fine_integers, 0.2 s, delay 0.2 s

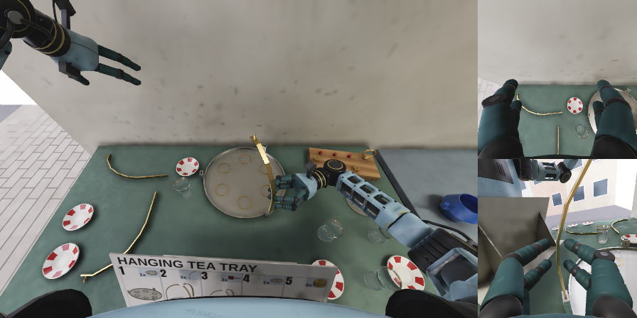R 365 -110 141, -40 92 0, 90 39 -19, 18, tips 18 -17 132, 19 17 131, -19 17 131, -19 -17 131. L 578 330 410, 64 0 -77, 0 -100 0, 112, tips 19 66 131, 19 -66 131, -19 -66 131, -19 66 131. Base. Head 0 52. Camera 128 0 635, 61 0 -79, 0 -100 0
36527,-11040,14115,-10171,-12684,-7534,1842,1824,-1716,13151,1857,1746,13106,-1857,1747,13072,-1857,-1721,13114,57757,33013,41000,29537,-13,10691,11170,1858,6610,13104,1857,-6612,13102,-1857,-6612,13102,-1857,6614,13101,0,0,0,-8,9090

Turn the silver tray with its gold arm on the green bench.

37050,-12368,14271,-10172,-12684,-7536,1756,1829,-1686,13166,1857,1674,13103,-1857,1836,13032,-1857,-1671,13136,57761,33025,40991,29544,-15,10687,11170,1858,6610,13104,1857,-6615,13100,-1857,-6615,13101,-1857,6613,13101,0,-14,0,-7,9095
